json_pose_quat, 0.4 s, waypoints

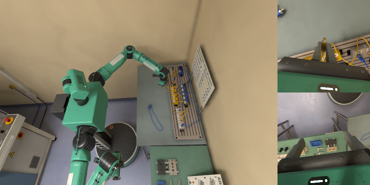R 299 -386 372, 0 0 -100, 0 100 0, 110. L 627 341 139, -3 2 -100, 47 88 1, 14. Base. Camera 527 -484 1298, -10 55 -83, 99 0 -12
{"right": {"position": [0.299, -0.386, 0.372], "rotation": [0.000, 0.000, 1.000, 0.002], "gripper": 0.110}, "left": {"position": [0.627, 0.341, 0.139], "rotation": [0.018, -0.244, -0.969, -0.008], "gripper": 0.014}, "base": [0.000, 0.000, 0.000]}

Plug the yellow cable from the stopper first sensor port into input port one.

{"right": {"position": [0.298, -0.386, 0.373]}, "left": {"position": [0.656, 0.300, 0.151], "rotation": [-0.179, -0.144, -0.973, 0.024], "gripper": 0.000}}
